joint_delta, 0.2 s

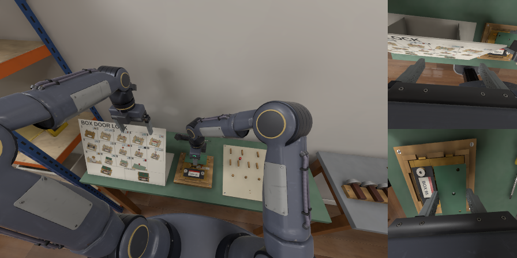R joints -29 53 7 91 -29 51 -34, 436 56 943, 0 0 -100, 100 -1 0, 56. L joints 1 6 0 97 -21 77 3, 404 300 1152, 0 0 -100, 0 -100 0, 110. Torso joints 577. Base. Camera 51 13 1590, 66 10 -74, 14 -99 0

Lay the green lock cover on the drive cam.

R500500500502500499501490 B500500500
